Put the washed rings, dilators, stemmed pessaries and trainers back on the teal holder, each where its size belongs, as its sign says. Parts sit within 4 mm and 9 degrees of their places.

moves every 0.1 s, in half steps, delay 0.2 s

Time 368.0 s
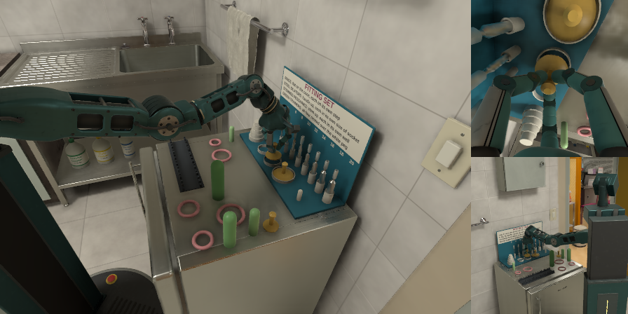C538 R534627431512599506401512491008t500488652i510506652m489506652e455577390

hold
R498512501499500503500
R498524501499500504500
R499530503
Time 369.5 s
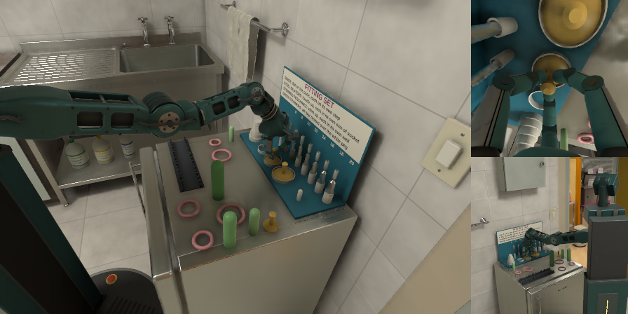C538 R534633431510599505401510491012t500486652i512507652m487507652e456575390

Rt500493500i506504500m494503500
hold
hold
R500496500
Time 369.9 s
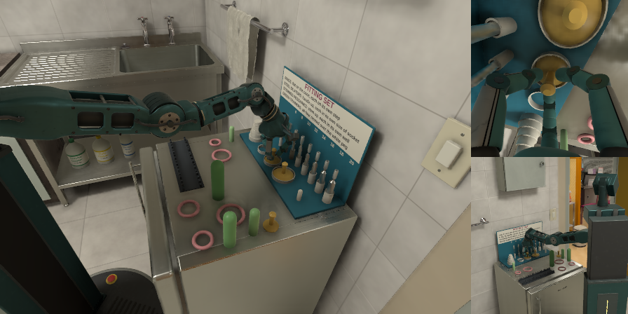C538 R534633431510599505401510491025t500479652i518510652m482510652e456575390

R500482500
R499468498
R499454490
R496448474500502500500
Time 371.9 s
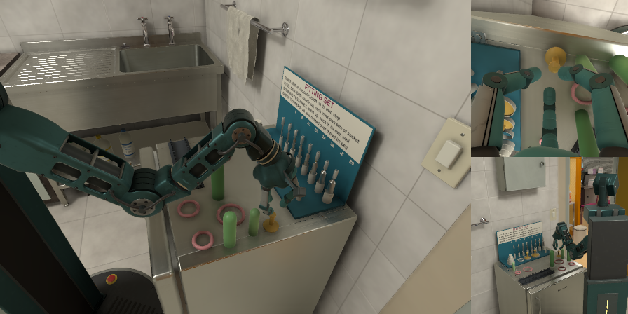C538 R526625364510599501401510504027t500478652i519511652m481511652e449607355

hold
hold
R500508500
R500520500
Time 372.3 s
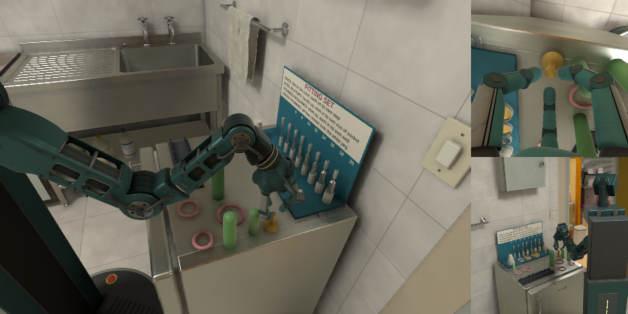C538 R526626363510599501401510504027t500478652i519511652m481511652e448608355

R500532500
R500538500
R500534500
R500526500
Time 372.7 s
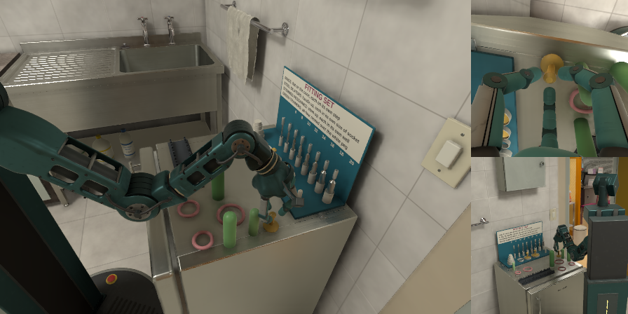C538 R526632363510599501401510504027t500478652i519511652m481511652e446610355

R500516500502500499500
hold
hold
hold
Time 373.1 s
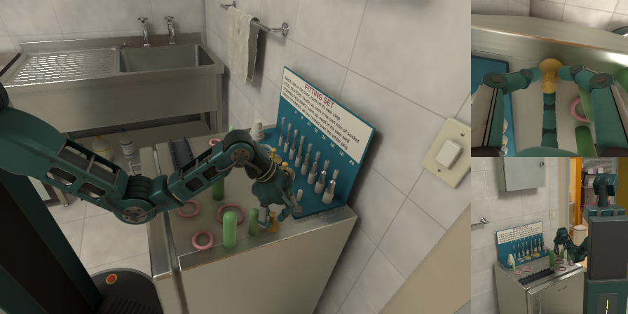C538 R526636363510599502401510505027t500478652i519511652m481511652e445611354

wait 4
Rt500504500i496498500m504498500
hold
Ri496498500
Rt500504501i496497500m504498500
Ri496498500m504498500
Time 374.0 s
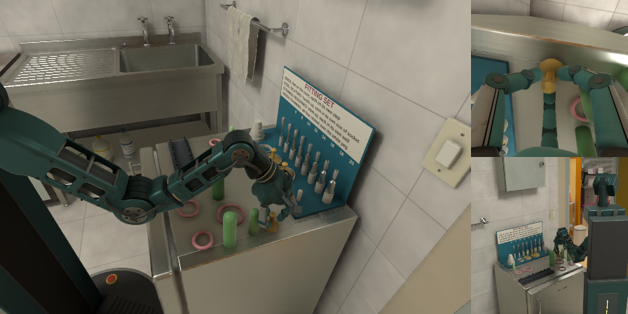C538 R526636363510599502401510505021t500482652i517510652m484509652e445611354

Rt500504500i496497500m504498500
Rt500505500i495497500m504498500
Rt500505500m504498500
Rt500501499i499499499m501499499
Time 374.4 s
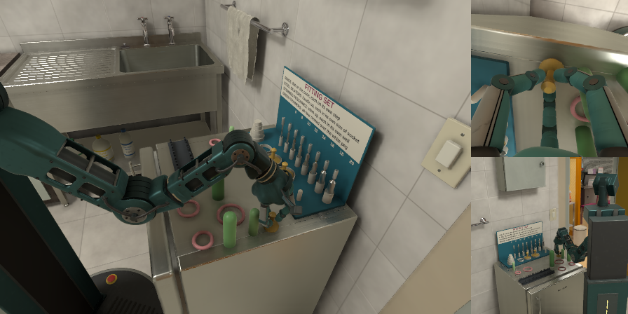C538 R526635363510599502401510505011t500486653i512507653m488507653e445611354

Rt500503498i495497497m505497497
Rt500507496i490495494m509495494
Rt500509495i488493493m511494493
R501490504t500508496i489494494
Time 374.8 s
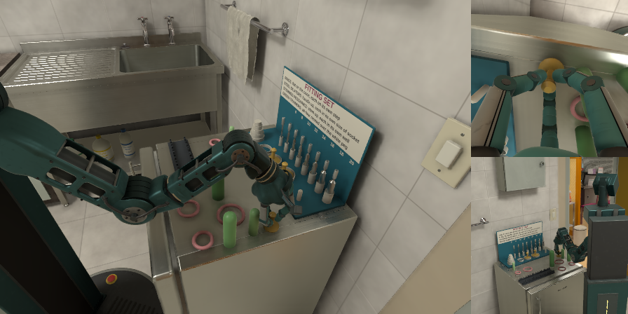C538 R526635363510599502401510505010t500487652i511507653m489506652e445611354

R502474506500498500500m510494495
R505462523500496500500
R507460550500492500500
R508462577500488500500
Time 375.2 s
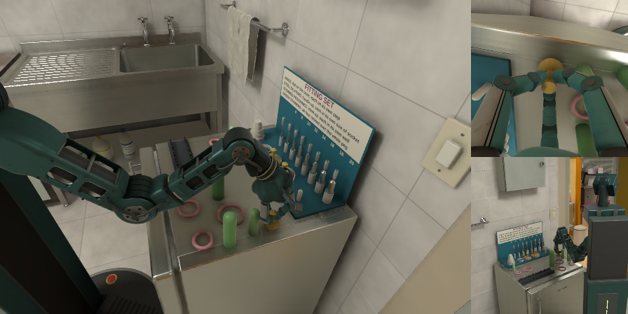C538 R526632364511599502401510504008t500488652i511506652m489506652e447609355

R502466598500484500500
R494470607500482500500
R487474607502482499500
R482476608502484499500
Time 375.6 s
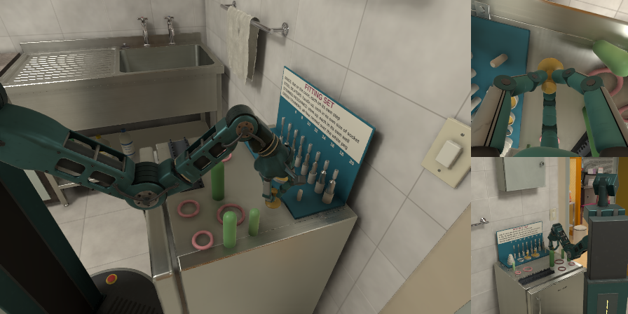C538 R527625381510599503401510494008t500488652i511506652m489506652e450604365

R479480607502484499500
R480482609502482499500
R480488611502482499500
R485490612502482499500
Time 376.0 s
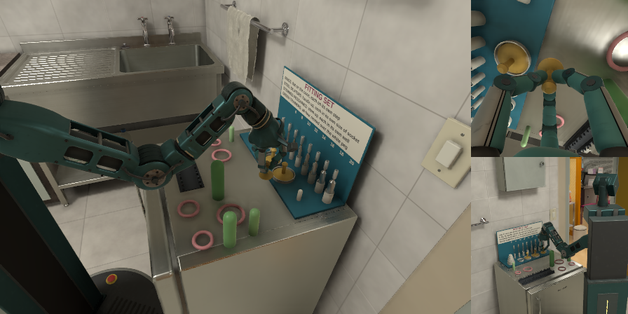C538 R523620404510599505402511482008t500488652i511506652m489506652e449599376

R491496610501480497500
R503502608501480497500
R518512605501480497500
R530520589501484497500
